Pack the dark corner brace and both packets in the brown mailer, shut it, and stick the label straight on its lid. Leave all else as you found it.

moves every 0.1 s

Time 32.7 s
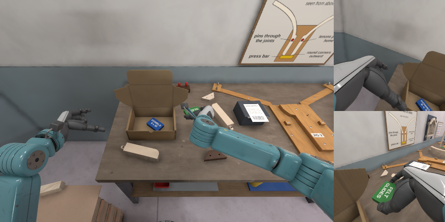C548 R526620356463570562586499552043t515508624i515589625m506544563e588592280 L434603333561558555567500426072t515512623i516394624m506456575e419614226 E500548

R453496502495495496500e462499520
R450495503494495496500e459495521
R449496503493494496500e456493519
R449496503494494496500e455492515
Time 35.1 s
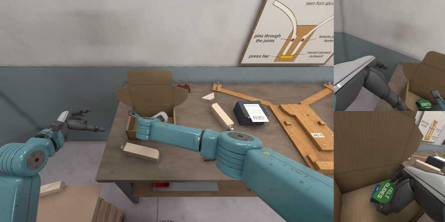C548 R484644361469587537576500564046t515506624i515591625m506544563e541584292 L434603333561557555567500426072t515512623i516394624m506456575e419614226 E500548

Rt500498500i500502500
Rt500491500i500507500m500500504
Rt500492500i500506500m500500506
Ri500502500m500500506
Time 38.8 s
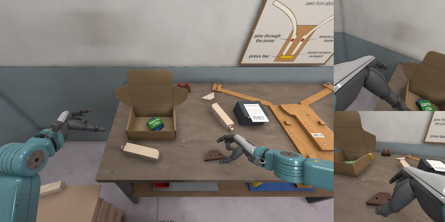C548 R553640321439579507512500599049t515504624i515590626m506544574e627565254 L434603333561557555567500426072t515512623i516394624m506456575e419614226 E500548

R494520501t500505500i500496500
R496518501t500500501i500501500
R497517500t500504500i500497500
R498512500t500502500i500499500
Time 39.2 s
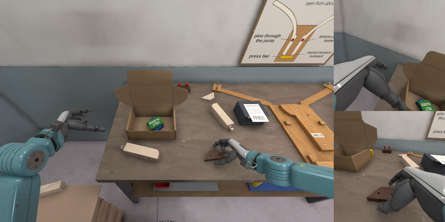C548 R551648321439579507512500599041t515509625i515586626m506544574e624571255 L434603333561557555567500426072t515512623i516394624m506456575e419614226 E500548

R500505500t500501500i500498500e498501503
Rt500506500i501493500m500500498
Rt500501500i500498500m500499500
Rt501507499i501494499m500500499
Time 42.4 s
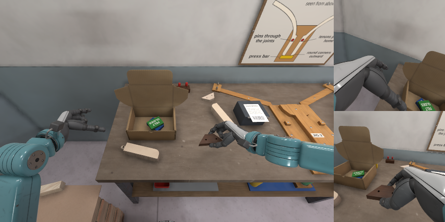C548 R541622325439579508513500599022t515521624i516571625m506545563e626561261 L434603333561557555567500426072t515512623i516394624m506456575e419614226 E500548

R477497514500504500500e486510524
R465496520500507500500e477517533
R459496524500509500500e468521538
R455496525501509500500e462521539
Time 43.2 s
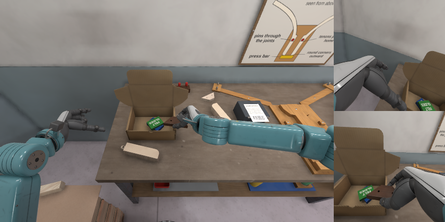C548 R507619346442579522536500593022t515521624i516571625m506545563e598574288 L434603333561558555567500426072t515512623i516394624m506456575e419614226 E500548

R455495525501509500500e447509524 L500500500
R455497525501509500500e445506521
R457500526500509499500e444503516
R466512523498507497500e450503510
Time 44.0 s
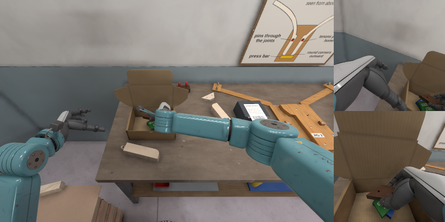C548 R484633361452583528550500587022t515521624i516571625m506545563e561579297 L434603333561558555567500426072t515512623i516394624m506456575e419614226 E500548

R502526500
R502518499
R501511499
R500505500
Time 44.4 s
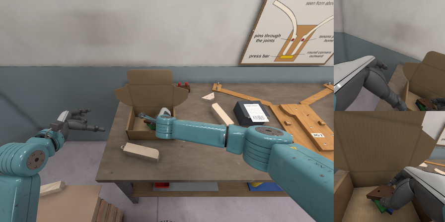C548 R485640361452583528550500587022t515521624i516571625m506545563e559583295 L434603333561557555567500426072t515512623i516394624m506456575e419614226 E500548

hold
Rt502521495
hold
Rt502516497i502484497 L501499501t500497501i500502501
Rt500505499i500495499 L505494505501504502500t500492501i500508501
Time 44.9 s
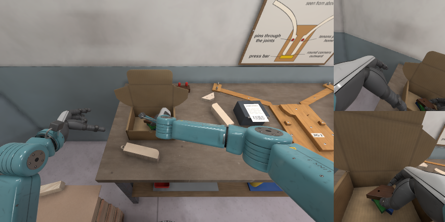C548 R485640361452583528550500587022t516521624i516571625m506545563e559583295 L434602333561558555567500426071t515512623i516395624m506456575e419614226 E500548

R500499500t500499500i500501500 L510487510501508505500t500489501i500511501
Ri500501500 L514481515502512507500t500489500i500512500
R500497500t499498500i500501500 L518477518502514509500t500488500i500513500
R500490500t500498500i500502500 L522474521502515510500t500488500i500514500
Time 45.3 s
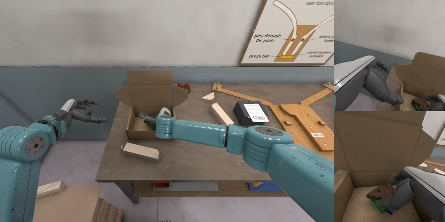C548 R485639361452583528550500587025t515519624i515573625m506545563e559583295 L440595339563562546554508416050t515498624i516411625m506456575e412612238 E500548

R501482500t500495500i500506500m500500502e505490506 L525474524502515510500t500486500i500514500
R501470500t500494500i500507500m500499506e509485508 L528475528503515509500t500488500i500512500
R503463497500498501500m500500506e514484509 L531475531503515508500t500489500i500512500
R508471489500492503500t500498500m500500506 L534476533502514508500t500491500i500504500
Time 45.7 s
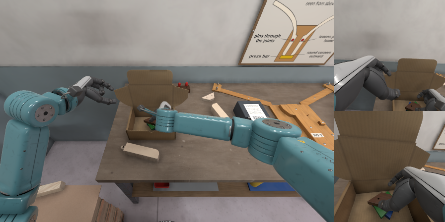C548 R485628361451583527549500587034t515513624i515580625m506544568e563578298 L452585350563570534532517407026t515483624i516427625m506456575e409605260 E500548

R516486481501486504500m500500505 L535478534502513508500t500492500i500504500
R519497476502483505500m500499504 L536479534502512507500t500499500i500504500
R519503475502483506500 L536480534502512507500t501489497i501516496m500500497
R518505475501483506500m500500502 L536481535502512507500t500499500i499500500m500500499
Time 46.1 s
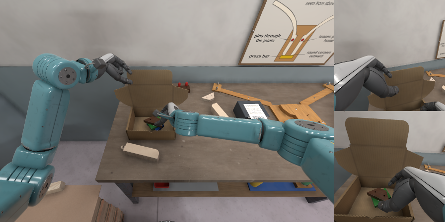C548 R492625351441579517528500596034t515513624i515580625m506543573e581578295 L467576364560576524512521403015t515475624i516435624m506456574e414594281 E500548

R518505476501483506500 L534484534503510506500t501488498i501508498m500500499
R515505479501485505500 L525492528502506503500t499503501i499493502m500500502
R512504484501488504500e523494491 L515501521501503501500
R506502492 L507503512m500500501
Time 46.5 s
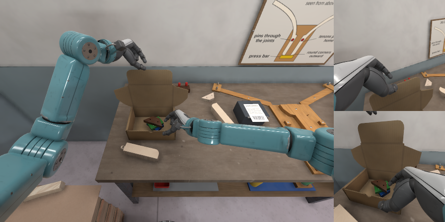C548 R498626342433574505507500600035t515513624i515580625m506544574e595576289 L477573376557580520500524403012t515472624i516434625m506456574e422585292 E500548

R502500498500498501500 L502502504
hold
L500501499500500500500
R500501500t500503500i500497500 Lt500499500i500501500
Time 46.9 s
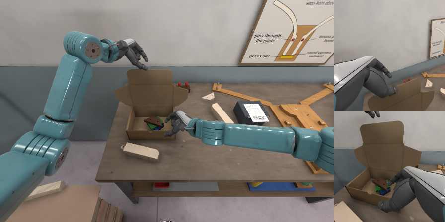C548 R498626341432573504505500600035t515513624i515580625m506544574e596576288 L478573377557579520500524403016t515475624i515432625m506456574e423585292 E500548

R498506500t500509500i500492500 L501506500
R496511500t500512500i500488500 L503511499
R495513500t500504500i500495500 L504515499
R495513500t500505499i500495499m500500499 L504514499
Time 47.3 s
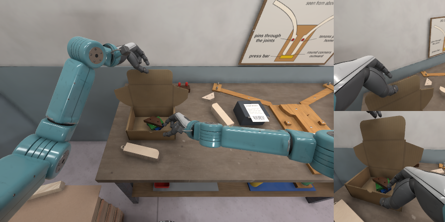C548 R497630341432573504505500600020t515522624i515571626m506544574e594578288 L479577377557579520500524403014t515474624i515433625m506456574e423587291 E500548

R495514500t500501500i500498500m500500499 L504514499
R496512500t500503500i500497500m499500500 L504513499
R497508499t500503500m500500501 L502508499
Rt500507499i500493499m500500499
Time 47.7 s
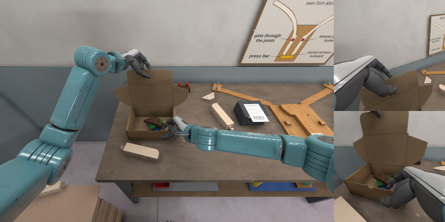C548 R495634341432573504505500600017t515525624i516568625m506543574e592582287 L480582376557579520500524403014t515474624i515433625m506456574e424590289 E500548

Rt501514497i501486497m500500497 L500500500
Rt501518495i502482494
R500500500t500496501i499505501m500500502
Ri498512503m500500502
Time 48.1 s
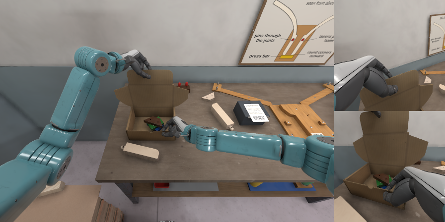C548 R495635341432573504505500600000t516538621i517556622m506543572e592582287 L480582376557579520500524403014t515474624i515433625m506456574e424590289 E500548

Rt499487503i498514503m500500502
Rt500502501i500499501m500500501 Lt500496500i500505500
Rt500506500i500496500
Rt500507500i500495500 Lt500496500i500505500
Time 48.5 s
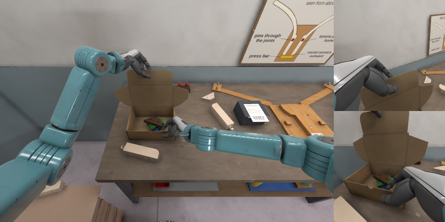C548 R495635341432573504505500600008t515531624i515564626m506543573e592582287 L480582376557579520500524403010t515471624i515436626m506456574e424590289 E500548

Rt500505500i501494500 Lt500496500i500506500
Rt500504500 Li500505500
Rt500504500i501495500 Lt500496500i501506500
Rt500504500i501494500 Lt500496500i501506500
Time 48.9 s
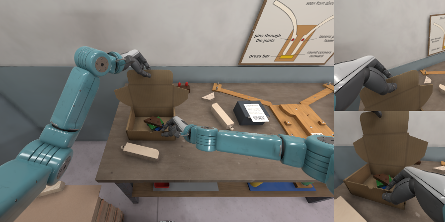C548 R495634341432573504505500600000t515536624i516558626m506543574e592582287 L480582376557579520500524403003t515467624i516442626m506456574e424590289 E500548

Rt500504500i500495500 Lt500496500i501506500
Rt499504500i500494500 Lt500496500i501506499
Rt500501499i500497499 Lt500496500
Rt500507497i501493497m500500499 Lt500499500i500502499
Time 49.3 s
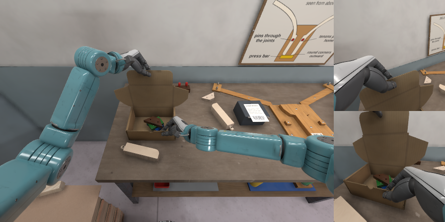C548 R495634341432573504505500600000t515539625i516554626m506543574e592582287 L480582376557579520500524403000t515463625i517448626m506456574e424590289 E500548

Rt501512495i502488495m500500497 Lt500493497i501508497m500500499
Rt501513495i502487495m500500497 L500500499503500500500t501486495i502515494m500500497
Rm500500497 L500501498507500500500t502481492i504520491
Rt501507498i501493497m500500497 L500501496511500500500t502482493m500500497
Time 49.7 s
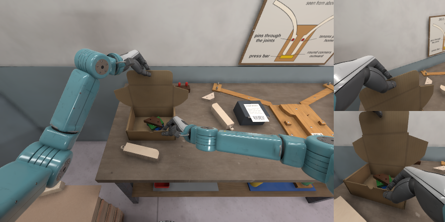C548 R495635341432573504505500600000t515540624i516553625m506543570e592582287 L480582376557578523500529404000t516462624i517449625m506456572e423591287 E500548

Rm500500497 L500502495515500500500m500500497
Rm500500497 L500503494517500500500m500500497
Rm500500497 L500504494518500500500t501483493m500500497
L500506494518500500500
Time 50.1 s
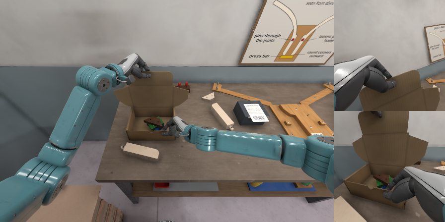C548 R495635341432573504505500600000t515540624i516553625m506544567e592582287 L480582374557571541500550414000t517461624i517449625m506456568e421598279 E500548

Rm500500497 L500509493518500500500m500500497
L500511493518500500500
L500513494518500501500t500485494m500500497
Rm500501498 L500516495518500501500
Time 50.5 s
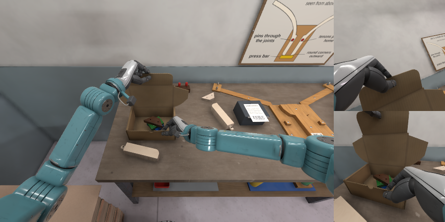C548 R495635341432573504505500600000t515540624i516554625m506544564e592582287 L480583372558557559500572430000t517460623i516447626m506456565e420605270 E500548

L500519496517500500500
L500522497517500500500t499486495i504521491m500499498
L500523498517500501500
L500524498517499501500
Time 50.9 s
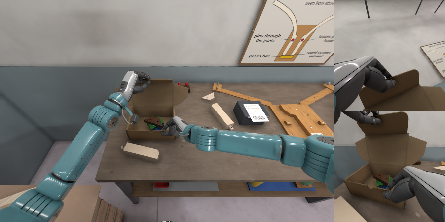C548 R495635341432573504505500600000t515540624i516554625m506545563e592582287 L480588370558539571500588452000t516459623i516447626m506455563e419608263 E500548

L500525498517499500500
L500526500517500500500
L500528502517500501500
L500521499511500501500
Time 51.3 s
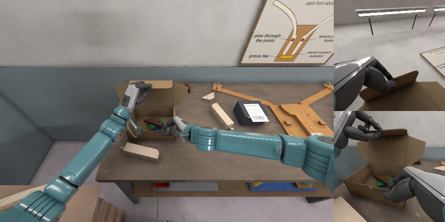C548 R495634341432573504505500600000t515540624i516554625m506545563e592582287 L480597370557519580500597476000t515461624i517449625m506455562e421608263 E500548

L500507495499500500500t501484493i504520491
L500494492488500500500
L500487491483500501500
L500486491483500501500
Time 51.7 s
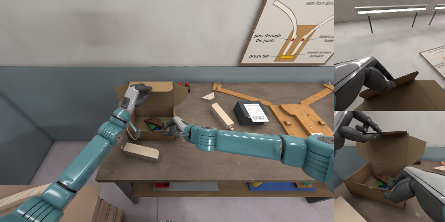C548 R495635341432573504505500600000t515540624i516554625m506545563e592582287 L481596366557527577500594466000t515462624i517450625m506455562e420610259 E500548

L499488492486500500500
L499492495491500500500
L500496498496500500500t501481493i503517492
L500500500
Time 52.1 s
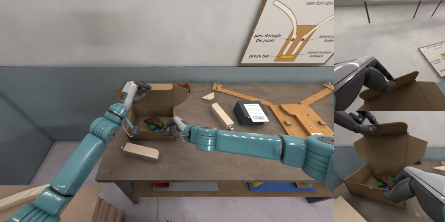C548 R495635341432573504505500600000t515540624i516553625m506545563e592582287 L480592364557538572500588453000t515463624i517450625m506455562e419610256 E500548

hold
hold
Rt501503499i501496499 Lt501491497i501509496
Rt499500500i500499500 L500500500t500501500i500501500
R500499501t500499500i500501500 Li500499500
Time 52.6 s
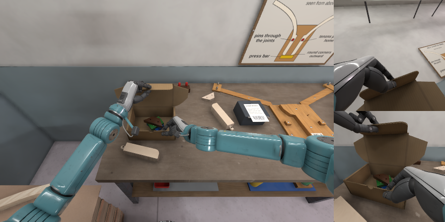C548 R495635341432573504505500600000t515539624i516554625m506545563e592582287 L480592364557538573500588453000t516463624i518449625m506455562e419610256 E500548

Rt500498500i500502500 Lt500502500i500499500
Ri500502500 Lt500502500i500498500
Rt500498500i499503500 Lt500502500i500496500
Rt500492500i499509500m500499504 Lt500508499i498484500m500501504
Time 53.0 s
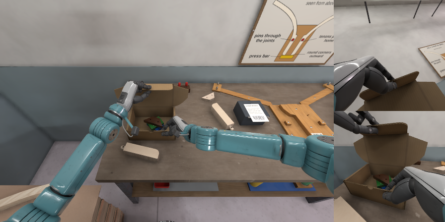C548 R495634341432573504505500600000t515537624i516556625m506545563e592581287 L480592364557538572500589453000t515466624i518450625m506455562e419610256 E500548

Rt500489500i499512500 Lt500512500i497477498m500501506
Rm500499508 Lt500509500i497476495m500500507
Rt500494500 Lt500503500i498485497m500500506
Lt500499500i500500501m500500506
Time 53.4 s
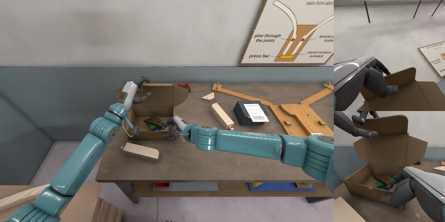C548 R495634341432573504505500600014t515527624i515568625m506543570e592581287 L480592364557538572500588453021t515476624i515424622m506456570e419610256 E500548

Rm500500502 Li500507503m500501505
Rm500500502 Lm500500504
Rm500500502 Li500504501m500500503
Rm500500502 Li500503500
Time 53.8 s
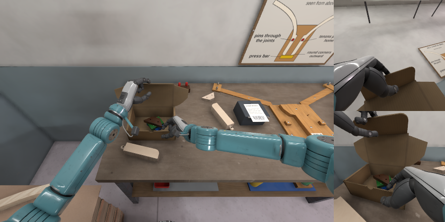C548 R495634341432573504505500600015t515525624i515568625m507543574e592581287 L480592364557538573500589454017t515475624i515430626m506457576e419610256 E500548

hold
Rm500501501 Li501503499
R501500500 L499500500i501504499
R502496500 L496498496498500500500m499499500
R503490500 L490494490495500500500i500504500
R506483501e508486503 L480491487492500499500m500499499
